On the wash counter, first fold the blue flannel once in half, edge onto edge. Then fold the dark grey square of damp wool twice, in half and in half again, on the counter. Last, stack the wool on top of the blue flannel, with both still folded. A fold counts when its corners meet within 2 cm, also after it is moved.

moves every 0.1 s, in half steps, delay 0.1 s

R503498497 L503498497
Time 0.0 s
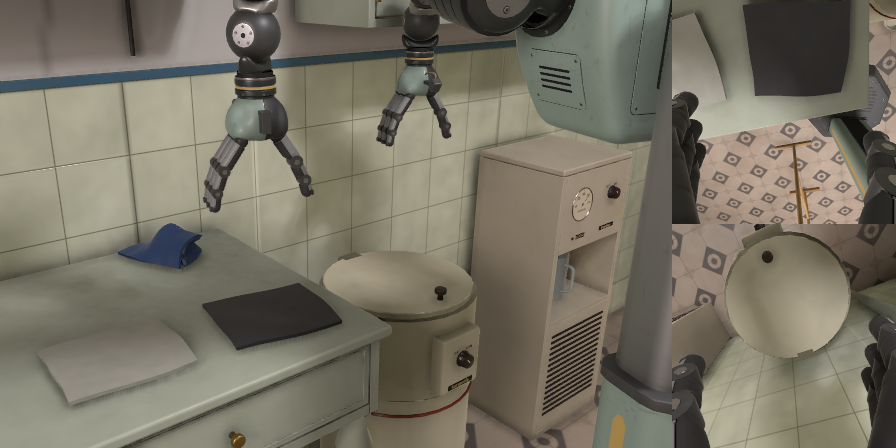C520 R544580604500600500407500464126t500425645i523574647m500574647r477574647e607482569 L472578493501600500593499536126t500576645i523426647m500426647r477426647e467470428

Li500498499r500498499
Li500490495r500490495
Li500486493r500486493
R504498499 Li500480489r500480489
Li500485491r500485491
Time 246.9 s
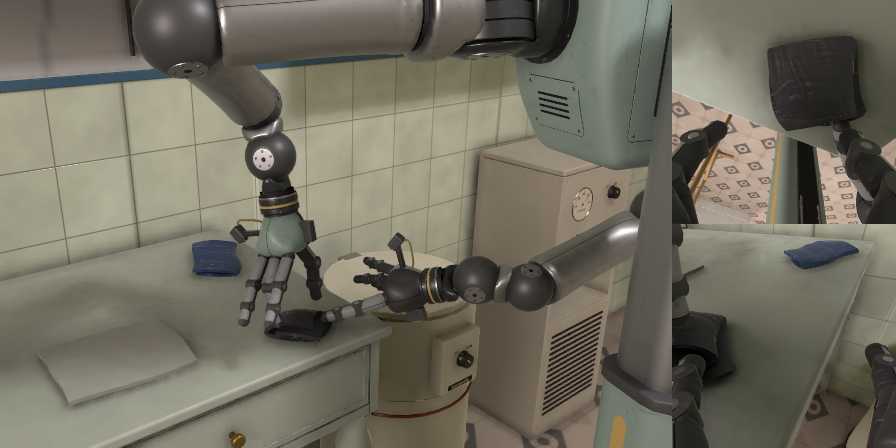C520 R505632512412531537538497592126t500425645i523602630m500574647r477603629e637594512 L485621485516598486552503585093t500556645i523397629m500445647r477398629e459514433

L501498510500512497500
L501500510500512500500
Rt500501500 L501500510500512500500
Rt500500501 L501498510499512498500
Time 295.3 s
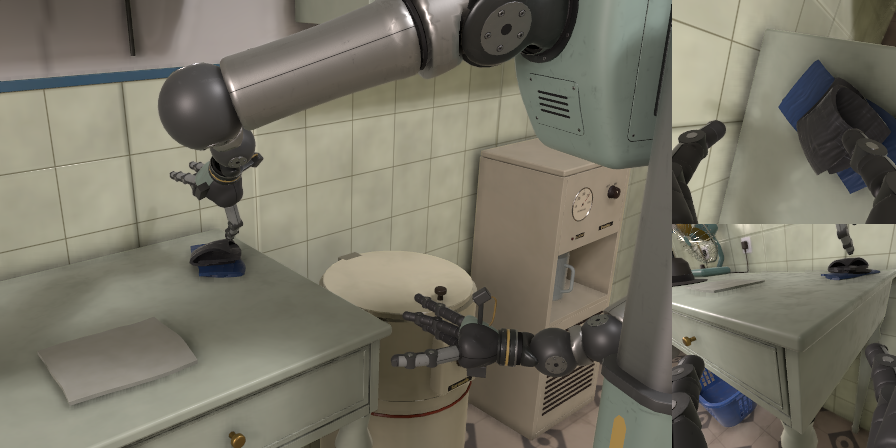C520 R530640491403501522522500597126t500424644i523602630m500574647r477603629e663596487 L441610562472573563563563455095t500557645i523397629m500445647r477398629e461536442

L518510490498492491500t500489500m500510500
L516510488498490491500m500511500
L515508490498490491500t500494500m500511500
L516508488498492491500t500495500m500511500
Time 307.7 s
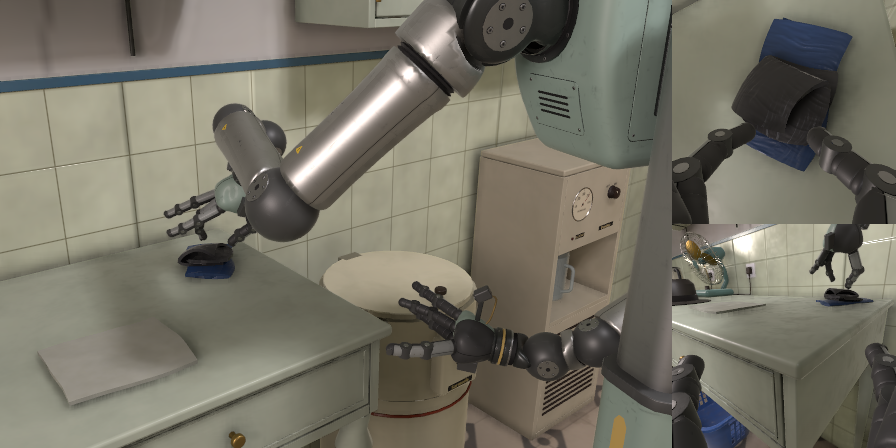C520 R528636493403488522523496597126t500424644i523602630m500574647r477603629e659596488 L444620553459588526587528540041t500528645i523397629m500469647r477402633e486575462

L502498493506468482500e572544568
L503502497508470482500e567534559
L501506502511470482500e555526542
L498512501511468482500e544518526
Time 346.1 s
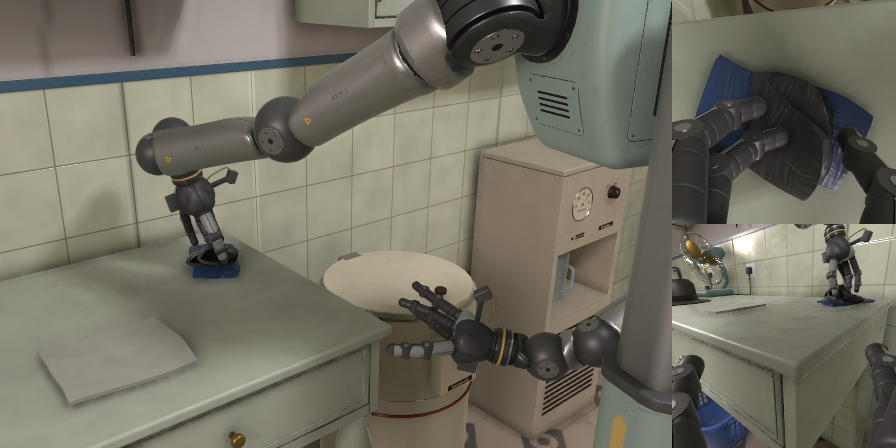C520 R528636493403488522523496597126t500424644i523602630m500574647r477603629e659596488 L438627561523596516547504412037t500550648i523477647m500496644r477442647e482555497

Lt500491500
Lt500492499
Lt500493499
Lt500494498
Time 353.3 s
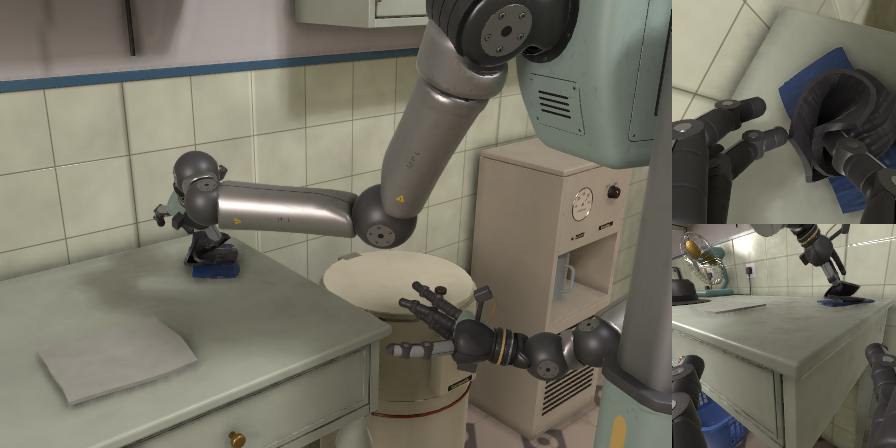C520 R528636493403488522523496597126t500424644i523602630m500574647r477603629e659596488 L428618557478568570581552475028t500541645i523477647m500496644r477442647e518586489

L500498497
hold
hold
hold
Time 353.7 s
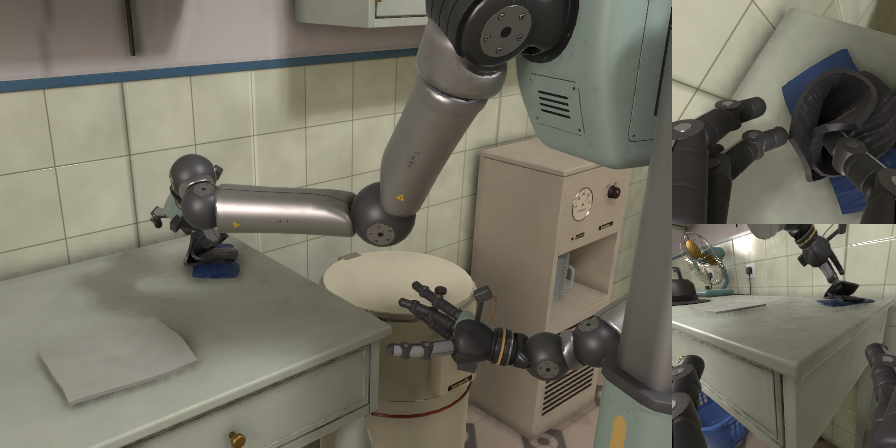C520 R528636493403488522523496597126t500424644i523602630m500574647r477603629e659596488 L428618557478567571582552477028t500541645i523477647m500496644r477442647e518586489

hold
L500498497
hold
hold
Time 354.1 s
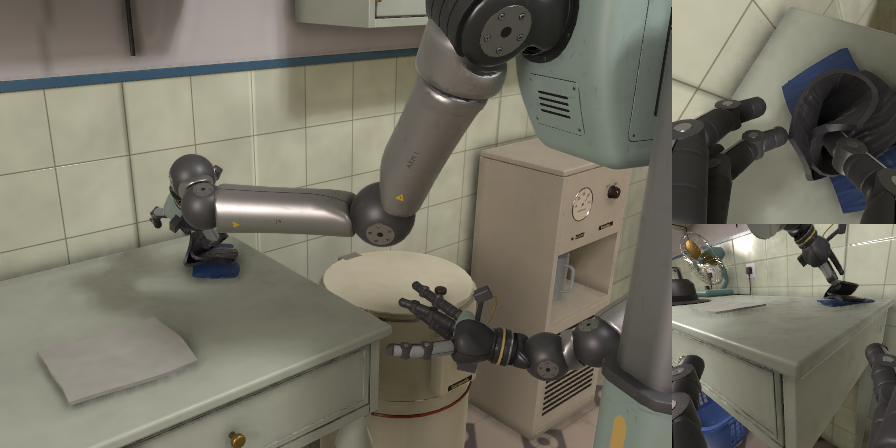C520 R528636493403488522523496597126t500424644i523602630m500574647r477603629e659596488 L427618557478567571582552477028t500541645i523477647m500496644r477442647e518586489

hold
hold
hold
hold
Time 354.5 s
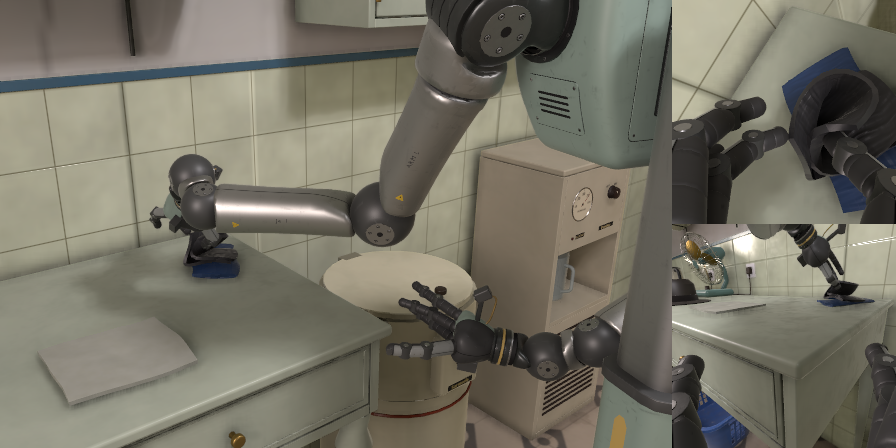C520 R528636493403488522523496597126t500424644i523602630m500574647r477603629e659596488 L427618557478567571582552477028t500541645i523477647m500496644r477442647e518586489

L500498497498494494500
L498500494497488487500
L498500494498484486500
L498500494498484486500
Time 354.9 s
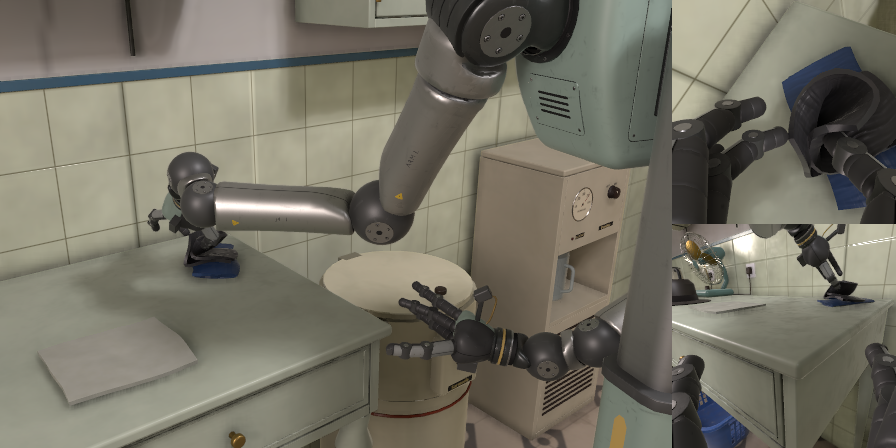C520 R528636493403488522523496597126t500424644i523602630m500574647r477603629e659596488 L427619556478570568588545483028t500541645i523477647m500496644r477442647e518585490

L498500494497484484500
L498500494497484484500
L499502493498486486500
L498500491498486486500
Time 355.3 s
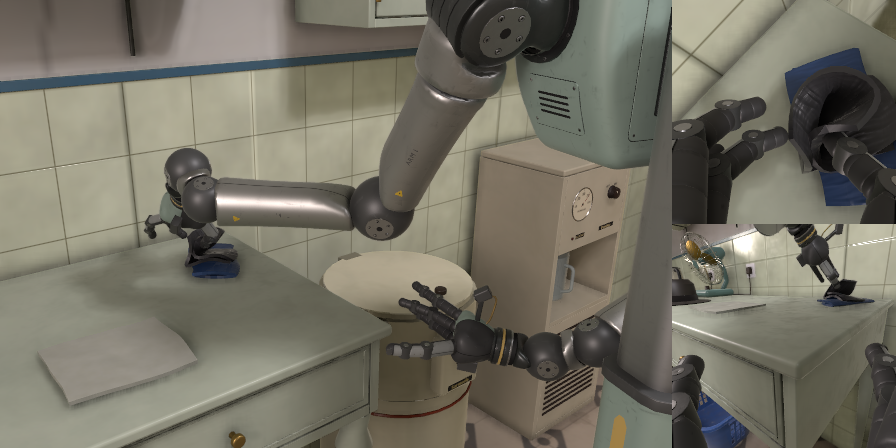C520 R528636493403488522523496597126t500424644i523602630m500574647r477603629e659596488 L425620555479574564594534492028t500541645i523477647m500496644r477442647e518584492

L496500493497484484500
L498500494498484486500
L500500494498490491500
hold
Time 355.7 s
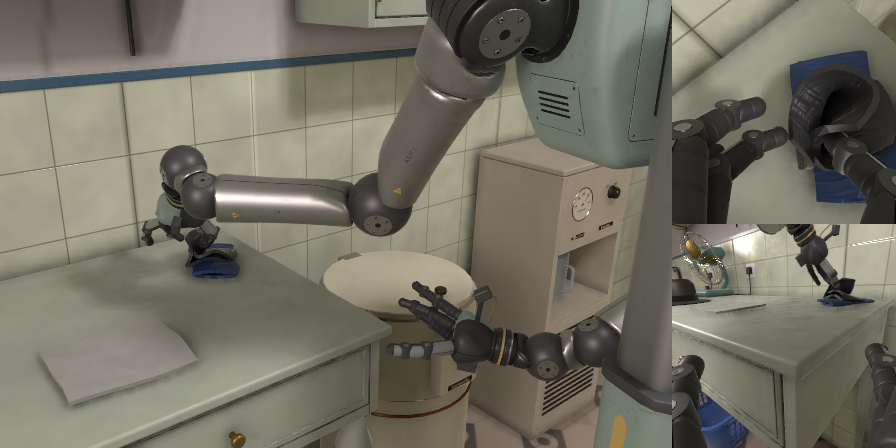C520 R528636493403488522523496597126t500424644i523602630m500574647r477603629e659596488 L425620554480576561597525501028t500541645i523477647m500496644r477442647e517583494

hold
hold
hold
hold
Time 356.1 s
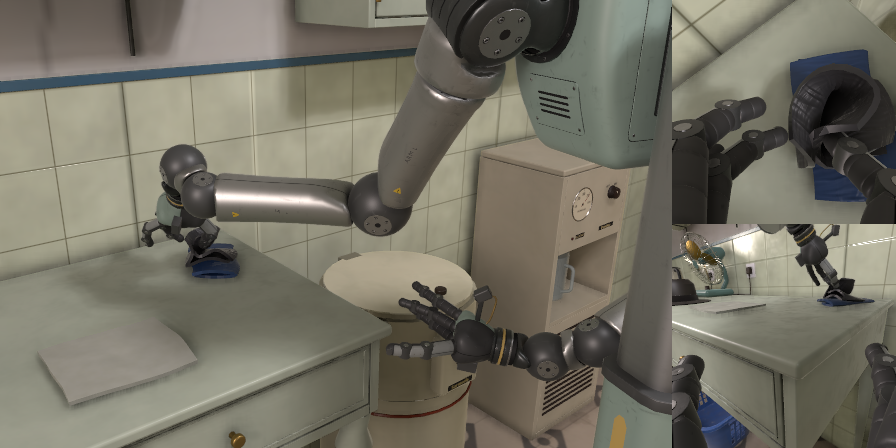C520 R528636493403488522523496597126t500424644i523602630m500574647r477603629e659596488 L425620554480577561597524502028t500541645i523477647m500496644r477442647e517583494

hold
L507494502501502510500
L513492502501504520500
L515492503501504523500
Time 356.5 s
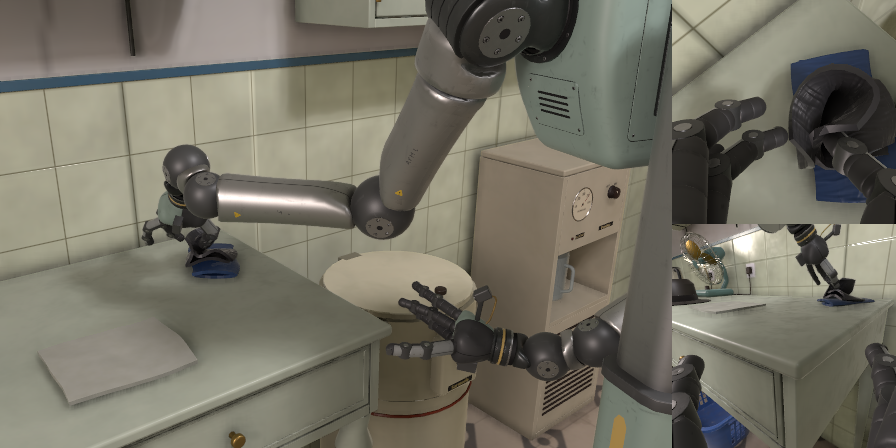C520 R528636493403488522523496597126t500424644i523602630m500574647r477603629e659596488 L425620554475575561595531500028t500541645i523477647m500496644r477442647e520586491

L514492501501504523500
L513492502501504523500
L514494501501502523500
L516496500501500523500
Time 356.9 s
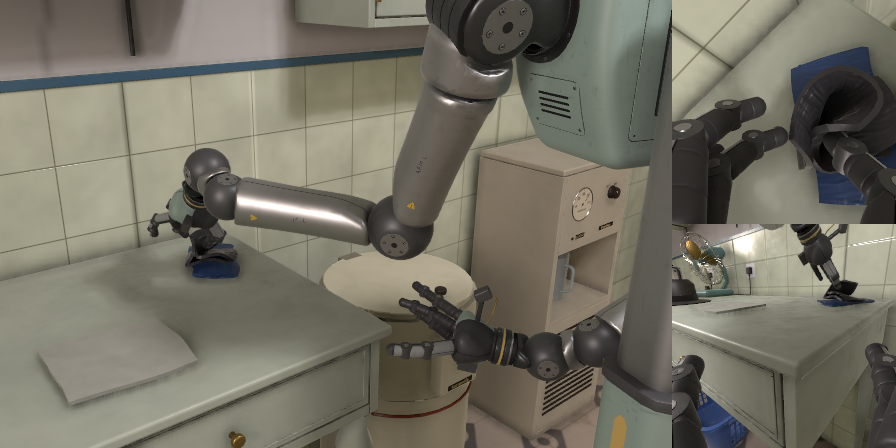C520 R528636493403488522523496597126t500424644i523602630m500574647r477603629e659596488 L428619555465570562589546498028t500541645i523477647m500496644r477442647e526591482

L518496500501500523500
L518496500501500523500
L516496497501500520500
L510498496500500513500
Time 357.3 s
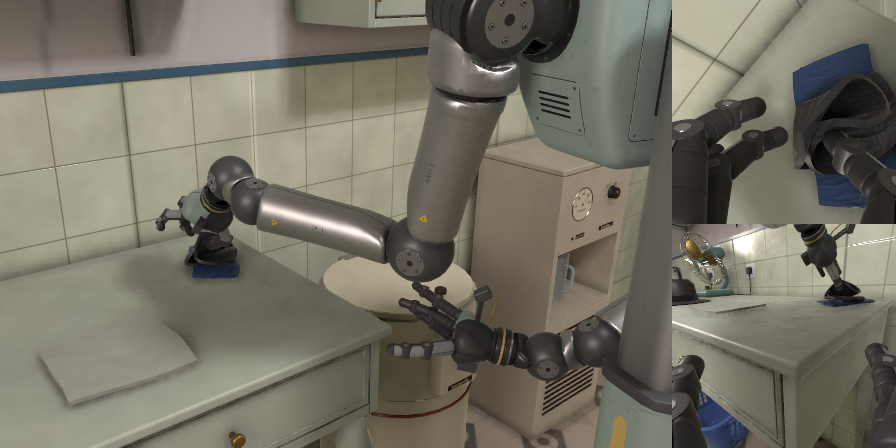C520 R528636493403488522523496597126t500424644i523602630m500574647r477603629e659596488 L431618555454563562580560498028t500541645i523477647m500496644r477442647e532594472

hold
hold
hold
hold
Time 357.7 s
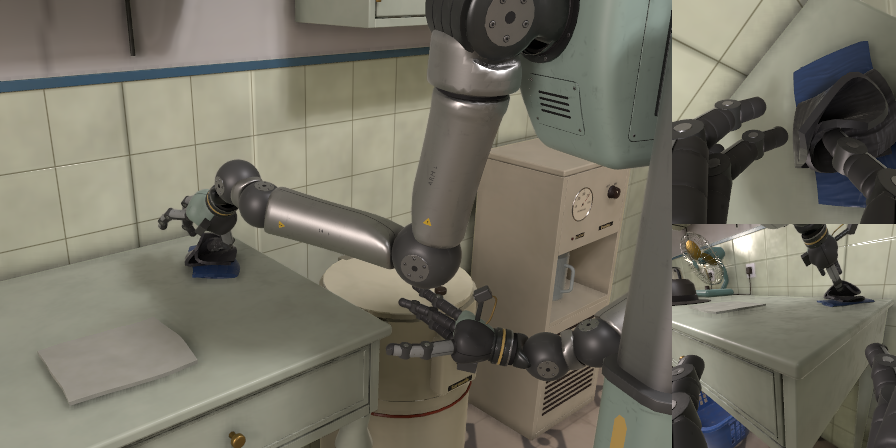C520 R528636493403488522523496597126t500424644i523602630m500574647r477603629e659596488 L431618555453562562579562498028t500541645i523477647m500496644r477442647e533595471

L506498498500502503500
L509498495
L510500494501502504500
L508498493501504504500
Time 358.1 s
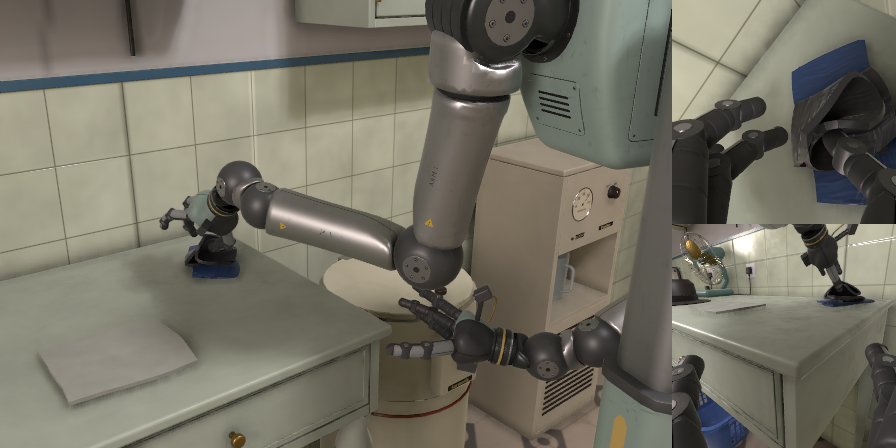C520 R528636493403488522523496597126t500424644i523602630m500574647r477603629e659596488 L432618554452561563577563498028t500541645i523477647m500496644r477442647e534595469

L508498493501504504500
L508498493500504506500
L509500495500504506500
L507500496501502504500
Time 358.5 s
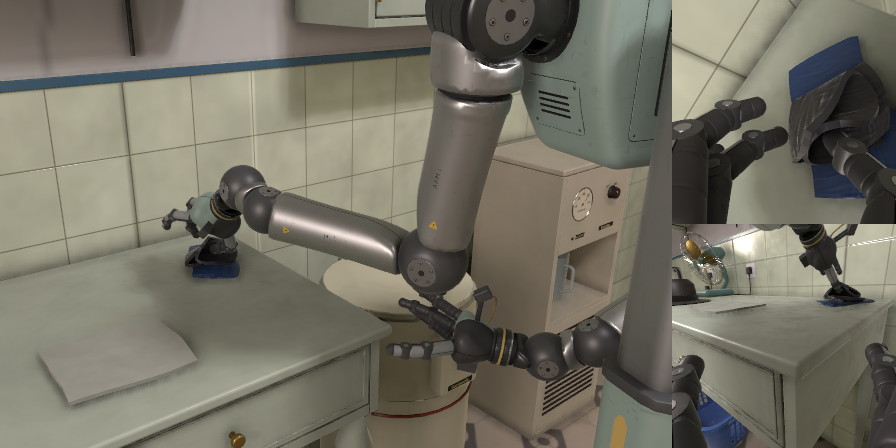C520 R528636493403488522523496597126t500424644i523602630m500574647r477603629e659596488 L433618553452559565575566495028t500541645i523477647m500496644r477442647e535596467

hold
hold
hold
hold
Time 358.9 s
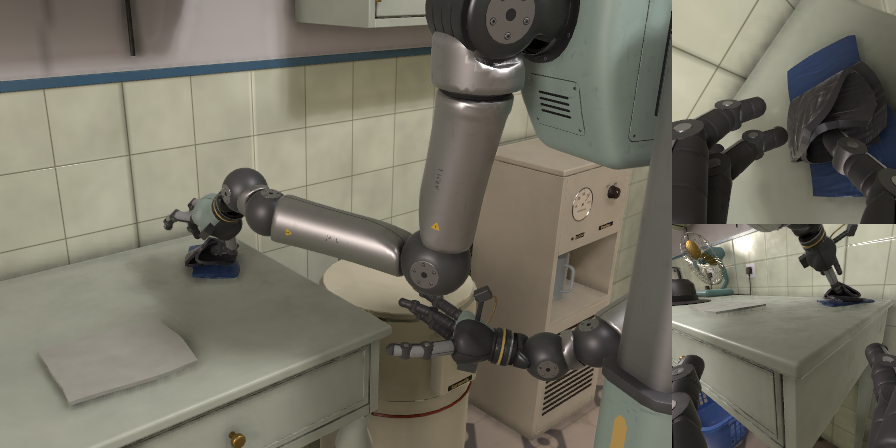C520 R528636493403488522523496597126t500424644i523602630m500574647r477603629e659596488 L434619553451559565574567495028t500541645i523477647m500496644r477442647e535596467

hold
hold
L504498502499504496500
L505500503499506490500
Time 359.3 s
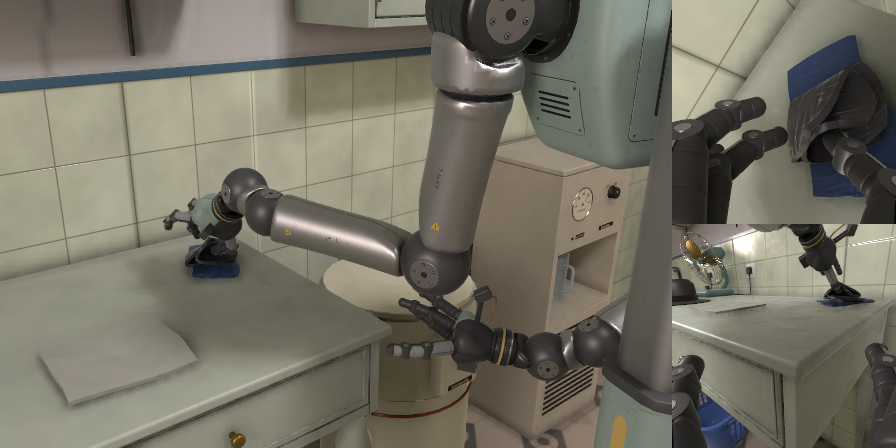C520 R528636493403488522523496597126t500424644i523602630m500574647r477603629e659596488 L434619553453559565575566494028t500541645i523477647m500496644r477442647e535596468

L505502503500506487500
L504500505498506486500
L504500505498506486500
L507500505498506486500
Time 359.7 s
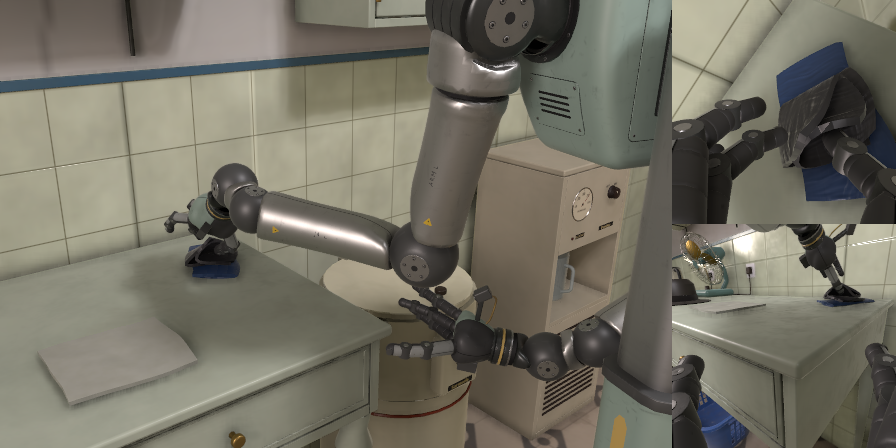C520 R528636493403488522523496597126t500424644i523602630m500574647r477603629e659596488 L435620554462564567581558490028t500541645i523477647m500496644r477442647e531594473

L507500505498506486500
L504500505497508484500
L504502505497508484500
L504502505497508484500
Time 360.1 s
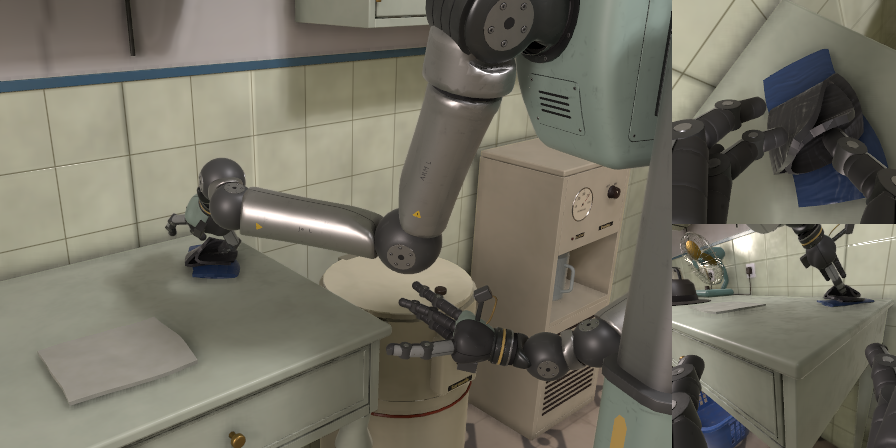C520 R528636493403488522523496597126t500424644i523602630m500574647r477603629e659596488 L436621556474569567587548485028t500541645i523477647m500496644r477442647e525591479

L504500505496510483500
L504500505497508484500
L504500502499506490500
L504498499499502496500
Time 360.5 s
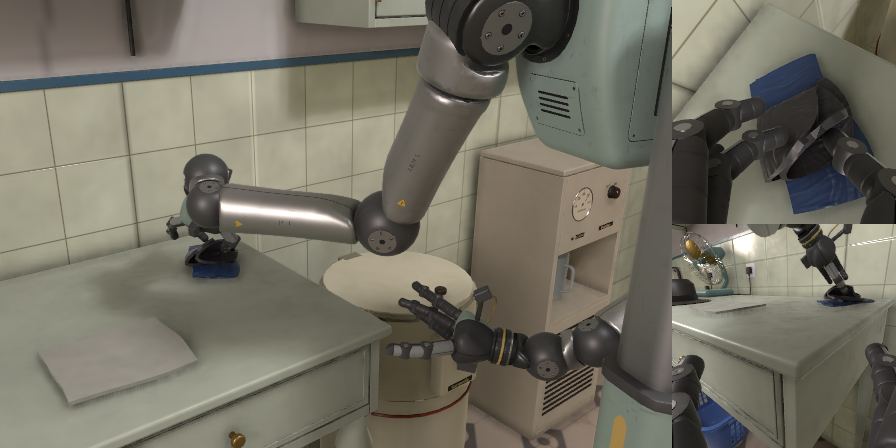C520 R528636493403488522523496597126t500424644i523602630m500574647r477603629e659596488 L436622557485573567590538479028t500541645i523477647m500496644r477442647e518587486

hold
hold
hold
L503498500
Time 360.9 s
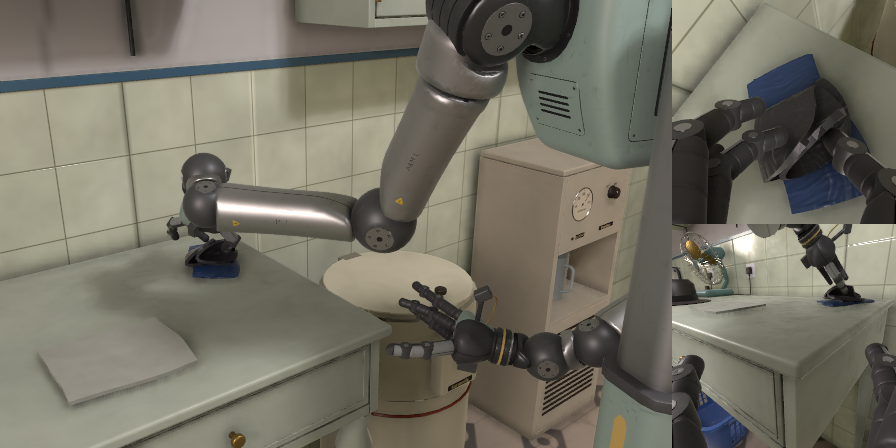C520 R528636493403488522523496597126t500424644i523602630m500574647r477603629e659596488 L436622556485573567590537479028t500541645i523477647m500496644r477442647e518587486

L504498502498508501500
L507498505494518500500
L505498506493526498500
L504498507493530498500
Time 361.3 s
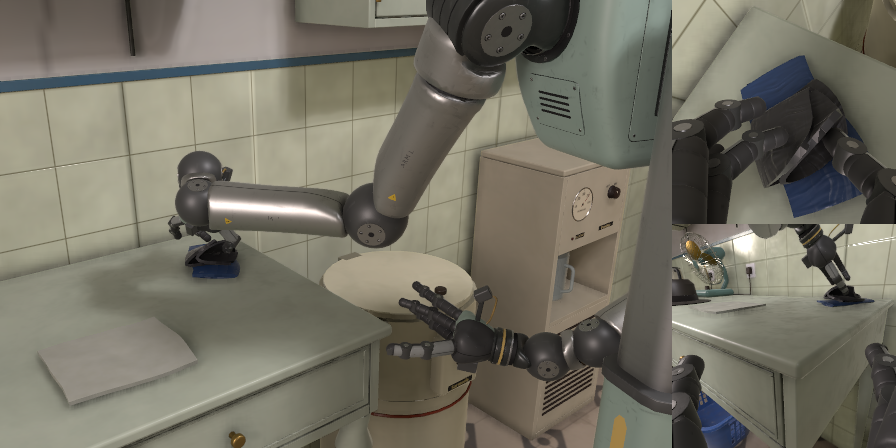C520 R528636493403488522523496597126t500424644i523602630m500574647r477603629e659596488 L437622558493575566587536467028t500541645i523477647m500496644r477442647e512584488

L504498505490528498500e452462533
L505496506490528498500e473454560
L511496509493524498500e483460554
L510496505497514500500e491480523
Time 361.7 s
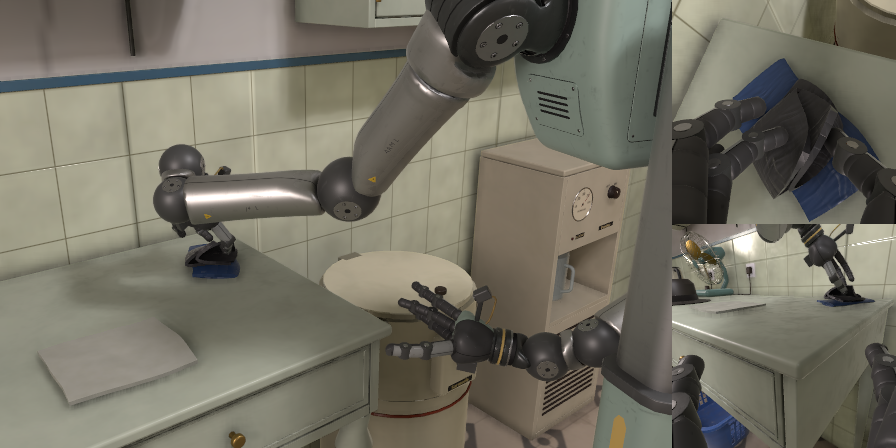C520 R528636493403488522523496597126t500424644i523602630m500574647r477603629e659596488 L438622559508579561579532448028t500541645i523477647m500496644r477442647e505576498

hold
hold
hold
hold
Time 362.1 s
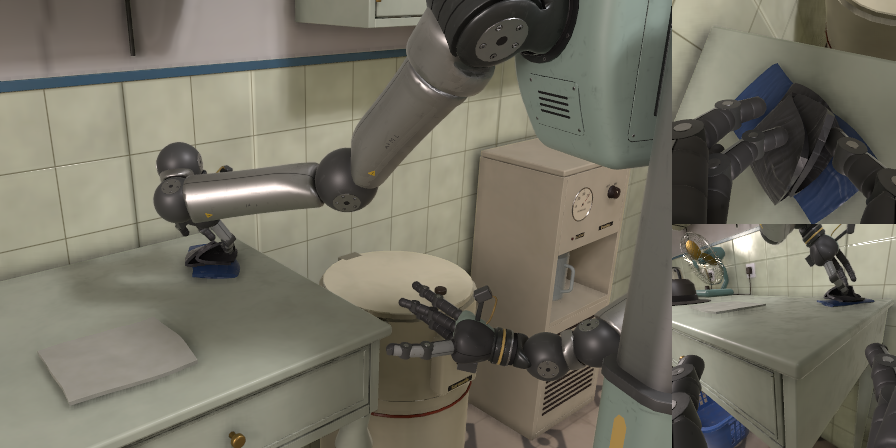C520 R528636492403488522523496597126t500424644i523602630m500574647r477603629e659596488 L438622559508579560578532447028t500541645i523477647m500496644r477442647e505575498

hold
L506496500500502500500
L507498502497510500500e491486511
L508498501492520499500
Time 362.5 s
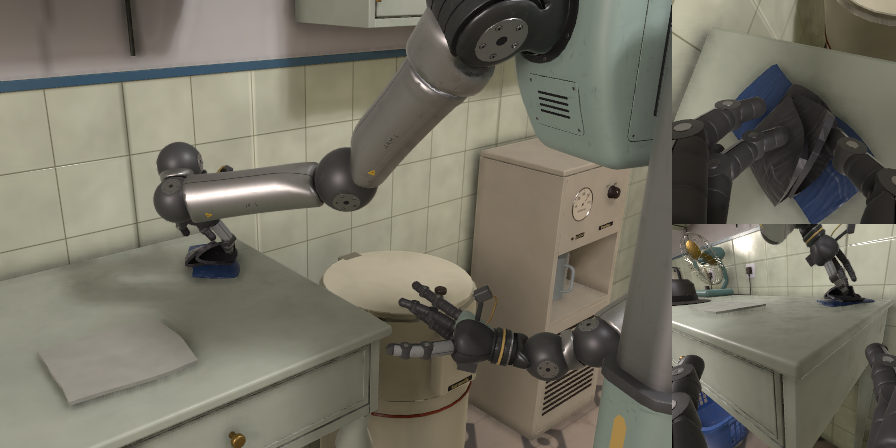C520 R528636493403488522523496597126t500424644i523602630m500574647r477603629e659596488 L439622560510580559576532444028t500541645i523477647m500496644r477442647e504574499

L511496504490524498500e476472518
L511496504490524498500e483476517
L513496502492524499500e484480512
L511496501490524501500e484482506
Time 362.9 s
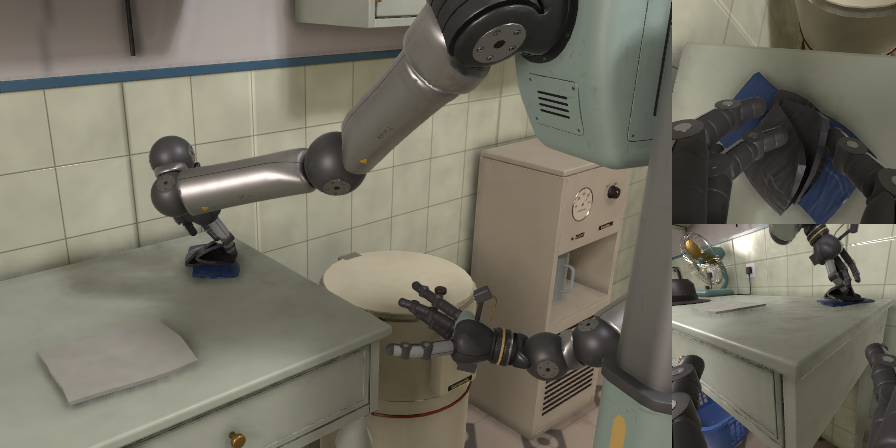C520 R528636493403488522523496597126t500424644i523602630m500574647r477603629e659596488 L441623560520583552567527431028t500541645i523477647m500496644r477442647e501569502

L513498502489524499500e484486503
L511496504490522498500e484486500
L508498501494514500500e489492499
hold
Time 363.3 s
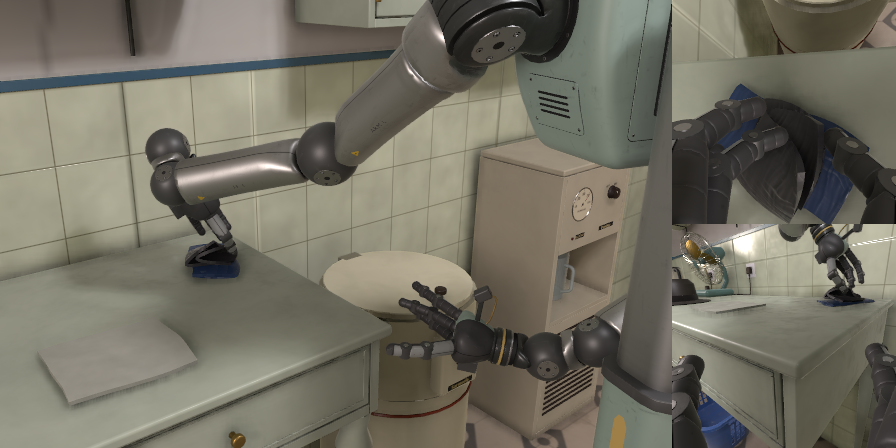C520 R528636493403488522523496597126t500424644i523602630m500574647r477603629e659596488 L443623561529586542554521419028t500541645i523477647m500496644r477442647e497566503

hold
hold
hold
hold
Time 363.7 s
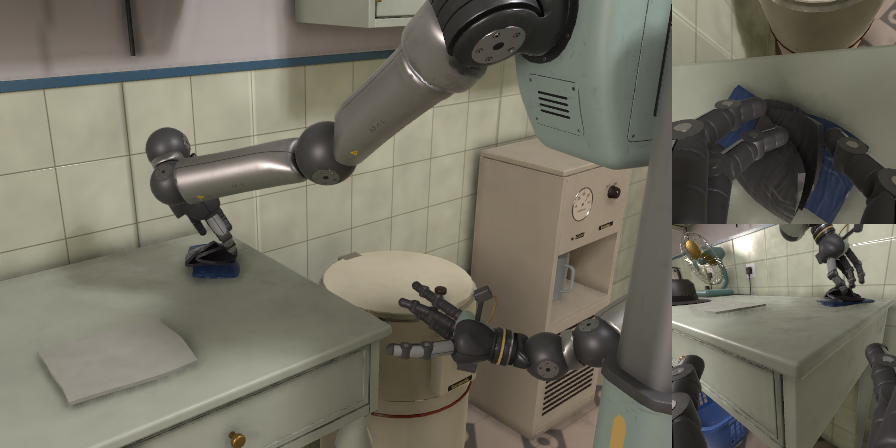C520 R528636493403488522523496597126t500424644i523602630m500574647r477603629e659596488 L443623561529586541554521418028t500541645i523477647m500496644r477442647e497566503

L504496499
hold
hold
hold
